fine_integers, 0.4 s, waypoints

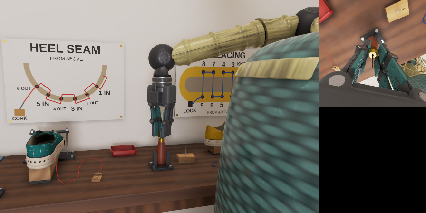R 580 94 125, 0 -1 -100, -73 -68 0, 19. Camera -180 319 315, 95 -27 -14, -27 -96 2
58045,9436,12513,28782,-12464,68,1887

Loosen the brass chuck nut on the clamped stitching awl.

57974,9448,12603,31350,457,20,970
